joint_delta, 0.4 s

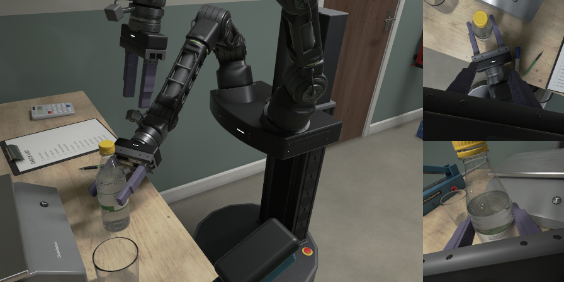R joints -52 71 -27 77 -4 -26 13, 694 287 99, 76 58 -28, 61 -79 0, 61. L joints -14 22 -5 70 -20 81 -162, 590 218 279, 19 1 -98, 13 -99 2, 60. Torso joints 578. Camera 827 916 581, -46 -74 -49, -86 51 3

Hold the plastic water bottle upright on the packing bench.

R488473498544503482496494 L499499500501500500501500
